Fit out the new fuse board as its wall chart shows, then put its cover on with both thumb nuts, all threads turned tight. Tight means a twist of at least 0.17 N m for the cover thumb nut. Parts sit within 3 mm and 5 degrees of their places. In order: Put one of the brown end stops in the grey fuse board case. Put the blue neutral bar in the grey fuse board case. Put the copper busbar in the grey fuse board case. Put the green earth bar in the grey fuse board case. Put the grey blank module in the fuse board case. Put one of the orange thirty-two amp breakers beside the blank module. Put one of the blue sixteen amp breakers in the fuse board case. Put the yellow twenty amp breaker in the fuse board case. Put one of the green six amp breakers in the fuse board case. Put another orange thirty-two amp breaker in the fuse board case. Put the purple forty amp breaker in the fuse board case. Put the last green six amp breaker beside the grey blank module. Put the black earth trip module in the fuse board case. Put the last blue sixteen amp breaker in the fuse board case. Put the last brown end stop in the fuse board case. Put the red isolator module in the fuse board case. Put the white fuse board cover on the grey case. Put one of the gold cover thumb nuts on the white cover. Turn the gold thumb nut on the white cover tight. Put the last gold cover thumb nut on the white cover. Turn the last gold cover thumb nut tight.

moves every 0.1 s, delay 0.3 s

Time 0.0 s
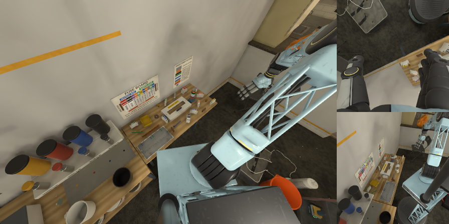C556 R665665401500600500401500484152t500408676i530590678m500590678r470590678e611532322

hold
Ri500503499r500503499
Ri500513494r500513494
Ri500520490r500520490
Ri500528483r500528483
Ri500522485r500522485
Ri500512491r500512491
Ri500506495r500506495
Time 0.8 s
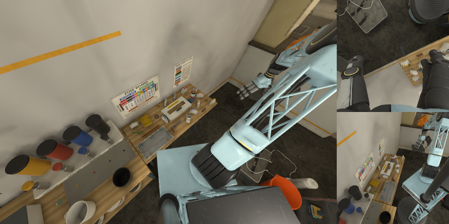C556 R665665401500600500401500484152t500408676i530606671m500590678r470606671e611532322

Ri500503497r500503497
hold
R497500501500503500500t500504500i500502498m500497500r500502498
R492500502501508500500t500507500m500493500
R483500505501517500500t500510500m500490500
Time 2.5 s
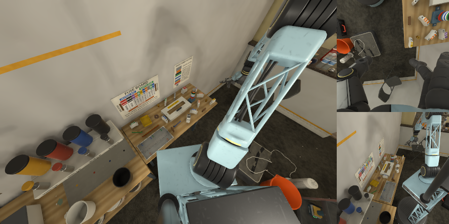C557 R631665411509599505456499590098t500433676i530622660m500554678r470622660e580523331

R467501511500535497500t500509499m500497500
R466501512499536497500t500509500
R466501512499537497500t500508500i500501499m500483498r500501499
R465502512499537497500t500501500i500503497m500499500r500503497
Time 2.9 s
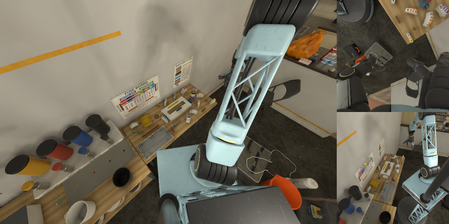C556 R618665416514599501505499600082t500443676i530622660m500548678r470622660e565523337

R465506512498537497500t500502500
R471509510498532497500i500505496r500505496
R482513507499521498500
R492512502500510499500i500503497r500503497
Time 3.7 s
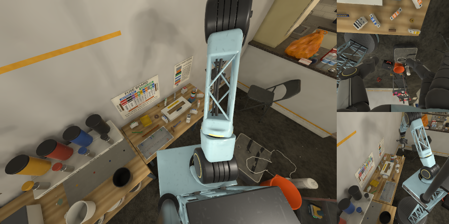C556 R597670422516598486575498566073t500450676i530625657m500546678r470625657e543532351

R500500500
R500503500e499504500
R500508500e499508500
R500513500e500513500
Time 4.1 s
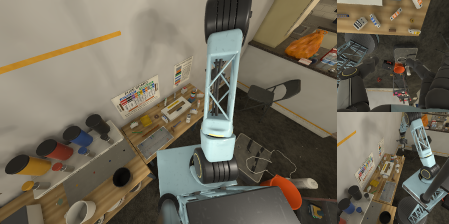C556 R597670422515598486575498566073t500450676i530625657m500546678r470625657e543532352

R500516500e500517500
R500521500e500521500
R500524500e500523501
R500527500e501524503
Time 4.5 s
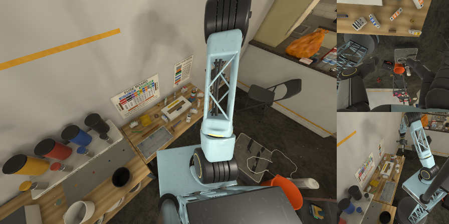C556 R597671422515598486575498566073t500450676i530625657m500546678r470625657e543532352

R500524500e500523502
R500523499e500522501
R500520499e500521500
R500521499e500521500
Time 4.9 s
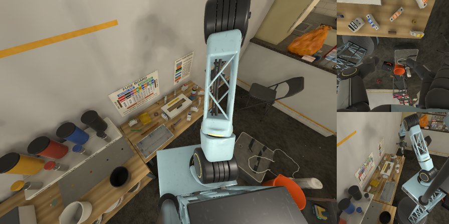C556 R597672422515598486575498566073t500450676i530625657m500546678r470625657e543532353

R500521500e500522500
R500521500e500522500
R500521500e501522500
R500521500e501522500
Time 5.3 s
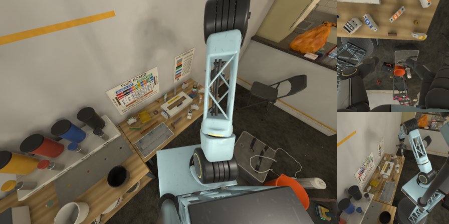C556 R597672422515598486575498566073t500450676i530625657m500546678r470625657e542532353

R500522500e500522500
R500521500e500522500
R500522500e500522500
R500521500e500522500
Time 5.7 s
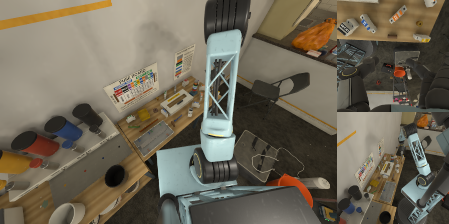C556 R597672422515598486575498566073t500450676i530625657m500546678r470625657e543532353

R500522500e500522500
R500522500e500522500
R500522500e500522500
R500521500e500522500
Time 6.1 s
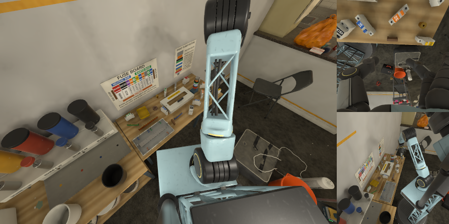C556 R597672422515598486575498566073t500450676i530625657m500546678r470625657e543532353

R500521500e500522500
R500521500e500522500
R500522500e500522500
R500522499e500522500
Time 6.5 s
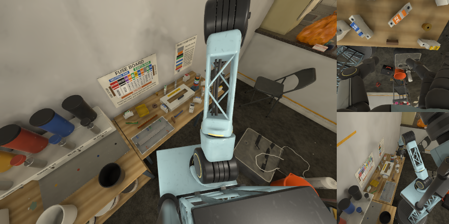C556 R597672422515598486575498566073t500450676i530625657m500546678r470625657e543532353

R500522499e500522500
R500521500e500522500
R500518500e500521499
R500514500e500518497
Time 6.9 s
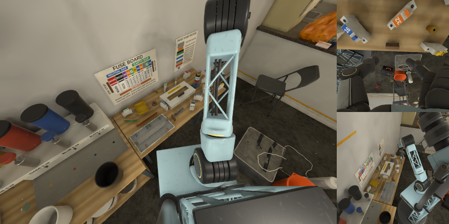C556 R597672422515598486575498566073t500450676i530625657m500546678r470625657e543532353

R500510500e500513498
hold
R500502500
hold
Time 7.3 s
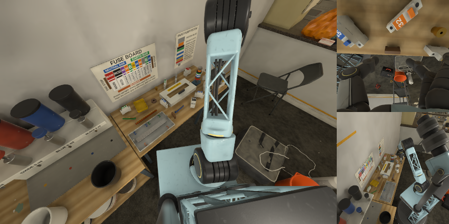C557 R597670422515598486575498566073t500450676i530625657m500546678r470625657e542532352

R500501500
hold
hold
hold
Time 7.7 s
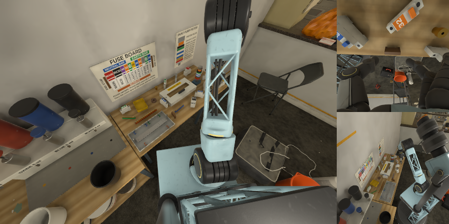C556 R597670422515598486575498566073t500450676i530625657m500546678r470625657e542532352

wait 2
R499504500t500502500m500498500
R498510501t500505500m500495500
R498517501500500501500
R499521501t500505500m500495500
R500519500t500505500m500495500
R499513500t500505500m500495500
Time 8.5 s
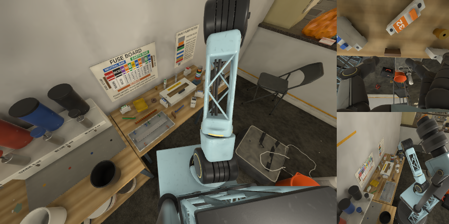C556 R596673423515598486575498566068t500453676i530625657m500544678r470625657e542533353

R499506499t500505500m500495500
R500502499t500505500m500495500
Rt500505500m500495500
Rt500505500m500495500
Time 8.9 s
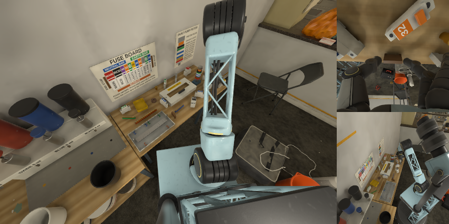C556 R596680423515598486575499566057t500458676i530625657m500538678r470625657e543537356

Rt500501500m500499500
Rt500514496i500497503m500478493r500497503
Rt500529490i500493506m500457482r500493506
Rt500540483i500493506m500444469r500493506
R500499500i500492506m500445471r500492506
